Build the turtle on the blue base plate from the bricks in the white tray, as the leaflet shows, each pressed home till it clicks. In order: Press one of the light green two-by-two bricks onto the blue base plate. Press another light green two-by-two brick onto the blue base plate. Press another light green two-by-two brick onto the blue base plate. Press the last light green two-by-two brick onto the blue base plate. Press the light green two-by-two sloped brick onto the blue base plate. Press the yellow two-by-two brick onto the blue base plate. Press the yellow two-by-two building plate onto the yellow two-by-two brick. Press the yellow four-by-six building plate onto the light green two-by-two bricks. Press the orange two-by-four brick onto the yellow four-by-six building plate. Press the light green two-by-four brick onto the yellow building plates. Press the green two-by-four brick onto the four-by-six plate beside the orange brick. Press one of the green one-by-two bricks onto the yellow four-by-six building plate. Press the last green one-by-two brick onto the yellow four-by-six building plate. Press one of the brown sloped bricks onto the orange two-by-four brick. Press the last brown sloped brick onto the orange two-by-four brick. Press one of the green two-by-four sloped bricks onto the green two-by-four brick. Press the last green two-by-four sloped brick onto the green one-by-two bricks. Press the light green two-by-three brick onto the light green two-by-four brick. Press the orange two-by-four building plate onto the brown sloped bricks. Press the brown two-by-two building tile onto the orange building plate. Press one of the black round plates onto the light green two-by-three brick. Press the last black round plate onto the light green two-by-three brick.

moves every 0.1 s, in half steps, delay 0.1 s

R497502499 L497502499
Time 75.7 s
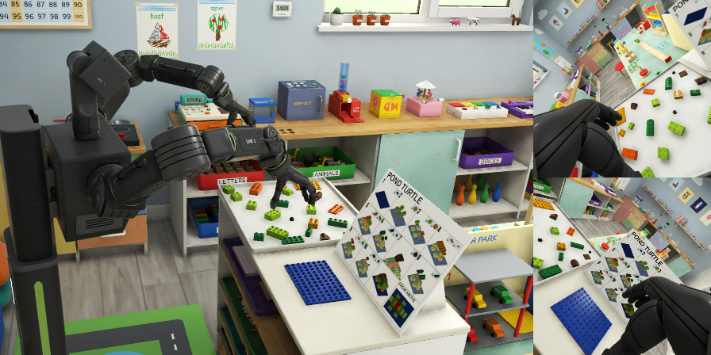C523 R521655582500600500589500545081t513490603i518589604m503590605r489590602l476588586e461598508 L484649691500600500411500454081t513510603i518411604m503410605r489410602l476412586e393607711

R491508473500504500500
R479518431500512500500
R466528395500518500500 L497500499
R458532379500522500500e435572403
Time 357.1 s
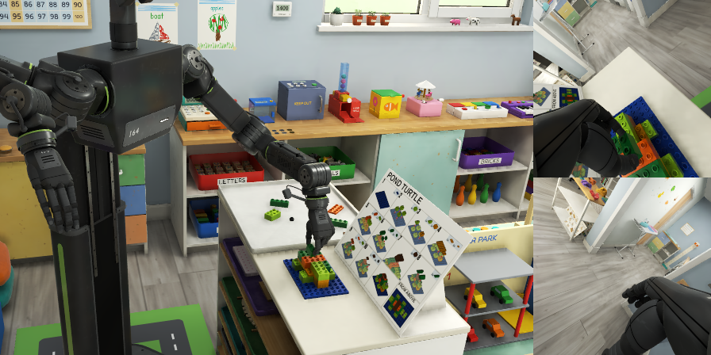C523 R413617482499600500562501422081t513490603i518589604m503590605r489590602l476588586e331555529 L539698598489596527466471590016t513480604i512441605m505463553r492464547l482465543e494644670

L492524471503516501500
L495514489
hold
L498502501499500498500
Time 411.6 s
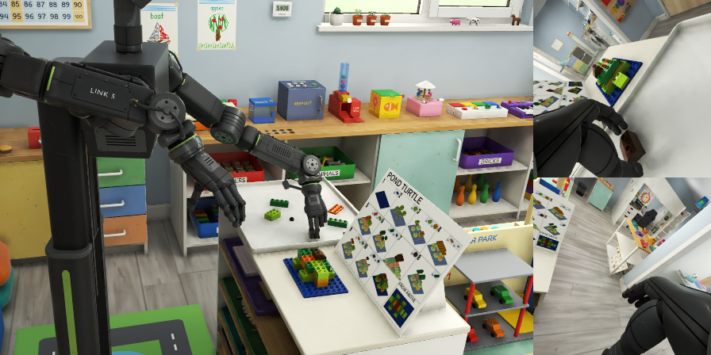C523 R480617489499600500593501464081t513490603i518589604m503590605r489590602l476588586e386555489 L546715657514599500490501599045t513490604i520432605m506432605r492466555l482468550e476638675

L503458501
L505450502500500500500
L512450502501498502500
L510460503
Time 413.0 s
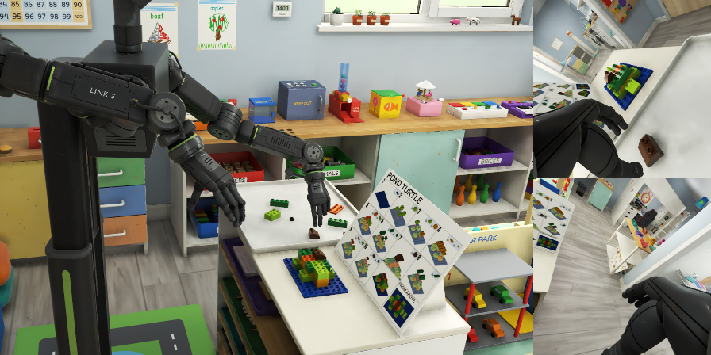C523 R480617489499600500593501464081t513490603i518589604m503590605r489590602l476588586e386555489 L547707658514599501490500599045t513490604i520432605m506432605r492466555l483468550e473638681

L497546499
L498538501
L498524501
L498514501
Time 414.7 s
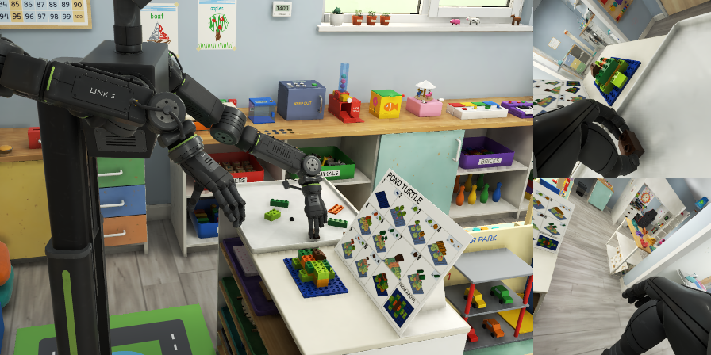C523 R480617489499600500593501464081t513490603i518589604m503590605r489590602l476588586e386555489 L546716658514599502490499600028t513480604i520440605m505440605r492466555l482467550e476638675

L501500502i498520493r500500498l501500498
L501490502t504462480i498522492m500521491r500500498l501500498
L501476502t504463482i498522493m500520492r500500498
L498460501t503467485i498520494m500518493r500500498l500500498
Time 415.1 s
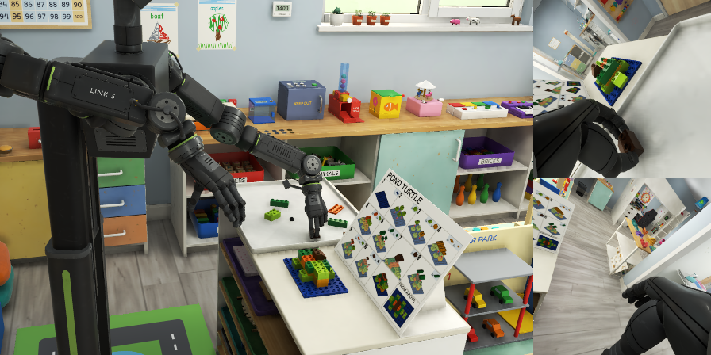C523 R480617489499600500593501464081t513490603i518589604m503590605r489590602l476588586e386555489 L546716658514599502490499600025t514478604i519440605m505440605r492466552l483467547e476638675

L496450502t502470487i498517495m499516494r500500498l500500498e476496548
L496460502t502474490i499514496m499513495r500500498e485492538
Lt501478493i499511498m499511497r500500498l500500498e494492522
Lt501481494i499510498m499510497
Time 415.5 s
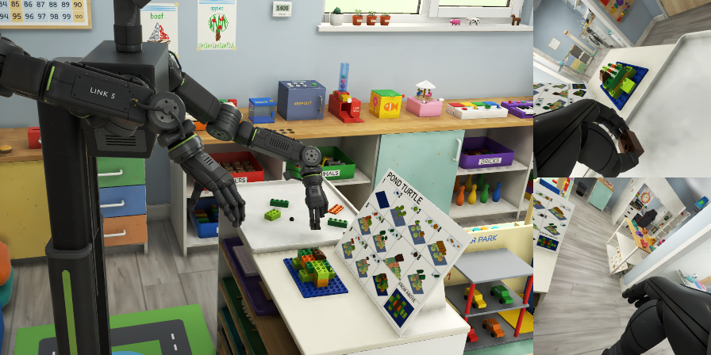C523 R480617489499600500593501464081t513490603i518589604m503590605r489590602l476588586e386555489 L546708658514599502490499600026t513479604i520440605m506440605r492466550l482467545e472638682

Lt501482495r500499498l500499499
Lt501484495i499509498m500509497
hold
Lt501480494i499510498m500510497r499499499l500499499
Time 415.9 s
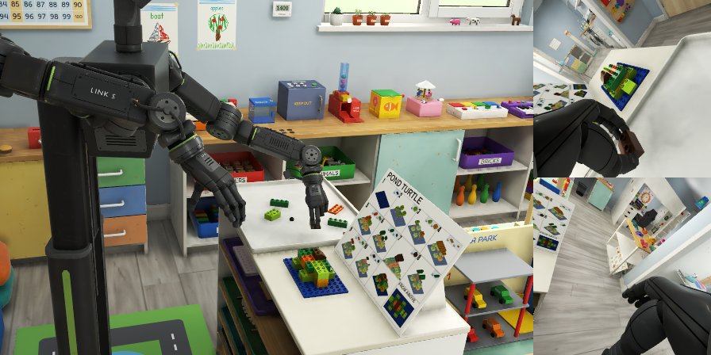C523 R480617489499600500593501464081t513490603i518589604m503590605r489590602l476588586e386555489 L546708658514599502490499600026t513479604i520440605m505440605r492466548l482466543e472638683

Lt502474491i499513497m499513496
Lt503470487i499516495m499515494r499499500
Lt503470488r500499500
L498500501t503471488
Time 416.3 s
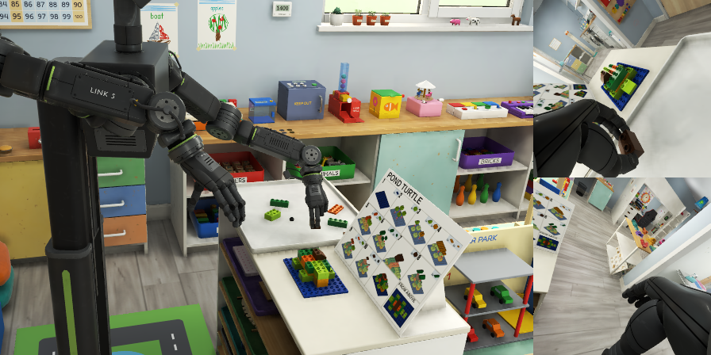C523 R480617489499600500593501464081t513490603i518589604m503590605r489590602l476588586e386555489 L546708658514599502490499600026t513479604i520441605m505440605r491465547l482465542e472638683

Lt503472489i498514496m499514495
Lt503474491i498513497m499513496
L498502501t502477492i498511497m500511496
Lt502480494i499510498m500510497
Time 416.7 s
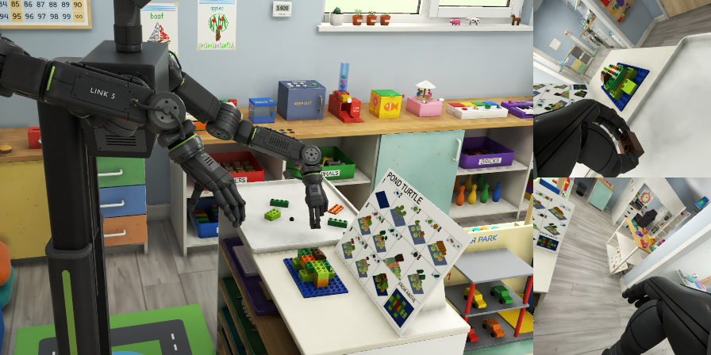C523 R480617489499600500593501464081t513490603i518589604m503590605r489590602l476588586e386555489 L546707658514599502490499600026t513479604i520440605m505440605r492464547l482465542e472638683

L498510501498500501500t502484495i499508498m500508497
L498524501496500502500t501485496m499507498
L498534501t501486496i499507498
L500536500t501481495i499510498m500509497
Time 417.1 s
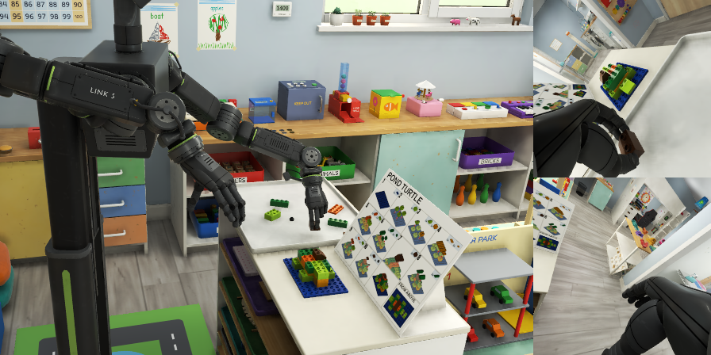C523 R480617489499600500593501464081t513490603i518589604m503590605r489590602l476588586e386555489 L546709658513599501490500600027t513479604i520440605m505440605r492464547l482465542e472638682

L500532500t502474491i499513497m500512496
L499526503t503468487i498517495m500516494
L498522501
L498518501i498517495m499517494
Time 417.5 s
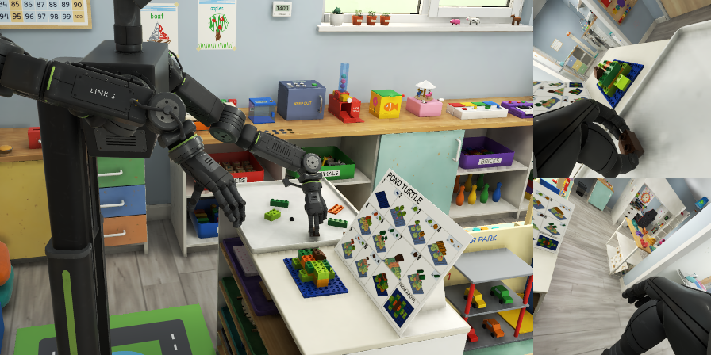C523 R480617489499600500593501464081t513490603i518589604m503590605r489590602l476588586e386555489 L546715658513599500490501600026t513479604i520440605m505441605r492464547l482465542e475638677

L500514500t503470488i499516495m499516494
Lt503473490i499515496m499514495
Lt502477492i499512497m500512496
Lt502480494i499510498m500510497
